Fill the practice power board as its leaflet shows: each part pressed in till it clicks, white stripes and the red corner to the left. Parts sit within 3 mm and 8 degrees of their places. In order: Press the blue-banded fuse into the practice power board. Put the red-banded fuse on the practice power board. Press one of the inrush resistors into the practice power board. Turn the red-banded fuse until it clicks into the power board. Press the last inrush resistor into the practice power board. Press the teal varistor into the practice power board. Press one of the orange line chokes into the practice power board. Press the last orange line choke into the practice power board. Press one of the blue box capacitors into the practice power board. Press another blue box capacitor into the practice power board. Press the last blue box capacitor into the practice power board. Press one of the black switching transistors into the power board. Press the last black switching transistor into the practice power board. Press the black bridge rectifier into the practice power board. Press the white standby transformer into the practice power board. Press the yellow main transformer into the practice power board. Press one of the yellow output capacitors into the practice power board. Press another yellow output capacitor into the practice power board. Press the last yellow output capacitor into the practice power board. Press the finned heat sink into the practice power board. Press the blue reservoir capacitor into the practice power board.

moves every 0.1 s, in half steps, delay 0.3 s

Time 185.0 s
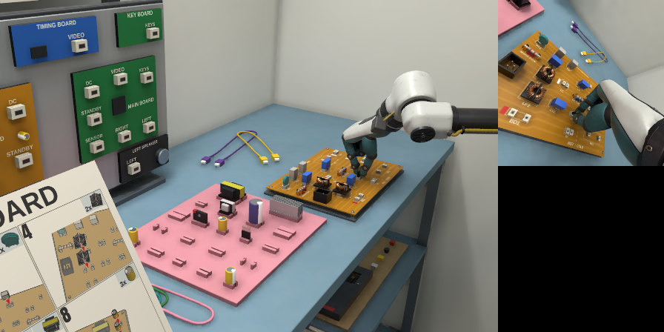C523 R566608514511598514424499565000t516536625i517552626m507545563r490543556l478542550e658561473

Rt500490499i498513499m500499505r500498504l500499503
Rt500493500i498516499m500498507r500499503
Rt500499500i499510499m500498508r500498507l501498506
Rt500504500i500502500m500498504r500500504l500499503
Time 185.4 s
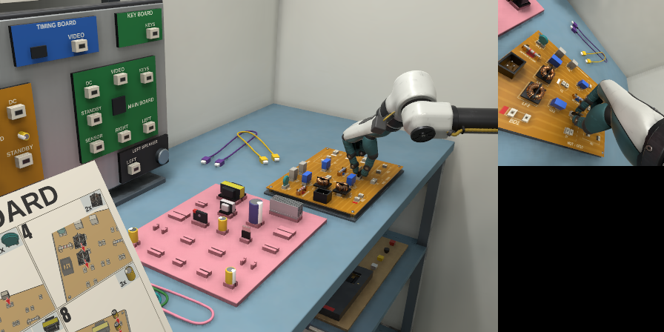C523 R567608514512598514424499565004t515531625i516556627m507544564r490543556l478541551e659561474

Rm500500502r500499503
Rm500500502r500500502l500500502
Rr500500502
Ri500499500r500500502
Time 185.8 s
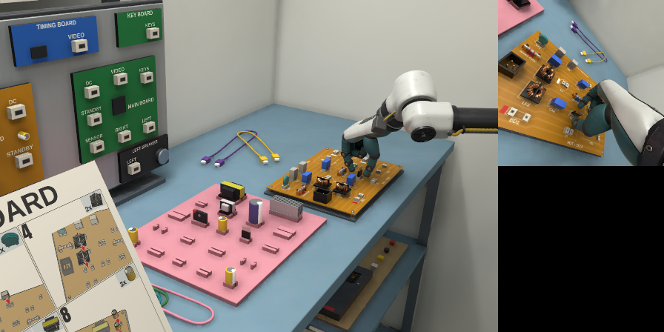C523 R567608514512598514424499565007t515531624i515563626m507542571r490541563l478540556e659561474

R498494499m500501501r500500502l500500502
R497488497
R492472491502494501500m499501501r500499501
R484456481503486500500m499501501l501500501
R473450467504474498500
